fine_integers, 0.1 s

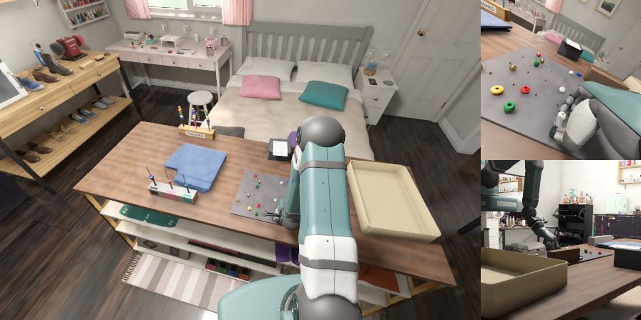R 455 -62 823, 14 22 -97, 85 -52 0, 3, tips 18 33 106, 18 58 107, 6 44 70. Base. Head -8 47. Camera -7 162 1677, 69 -10 -72, -14 -99 0
45547,-6224,82307,-26097,-14663,-3477,259,1832,3319,10555,1844,5775,10718,644,4381,6986,0,0,0,-1408,8133

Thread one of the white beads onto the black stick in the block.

45574,-6225,82401,-26079,-14670,-3489,0,1827,3517,10508,1951,5324,10568,644,4380,6688,-1,-3,2,-1408,8133
